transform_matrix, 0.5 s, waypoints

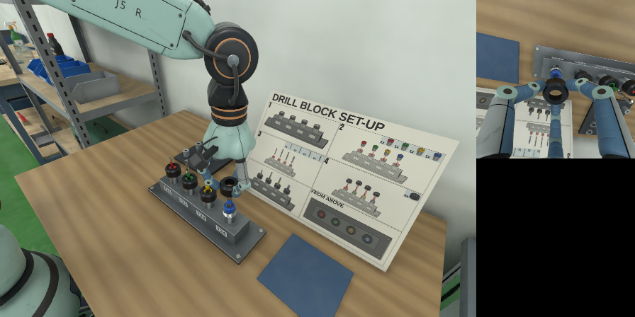R 358 -282 164, -1 1 -100, 33 94 0, 36, tips 0 -26 146, 23 13 146, -22 13 146. Base. Camera 107 -513 481, 62 51 -59, 65 -76 1
matrix: -0.944 0.330 -0.007 0.358 0.330 0.944 0.006 -0.282 0.008 0.004 -1.000 0.164; gripper: 0.036; thumb: 0.000 -0.026 0.146; index: 0.023 0.013 0.146; middle: -0.022 0.013 0.146
base: 0.000 0.000 0.000

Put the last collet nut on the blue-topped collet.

matrix: -0.943 0.331 -0.006 0.358 0.331 0.943 0.006 -0.282 0.008 0.004 -1.000 0.134; gripper: 0.021; thumb: 0.000 -0.013 0.141; index: 0.008 0.002 0.139; middle: -0.007 0.004 0.139
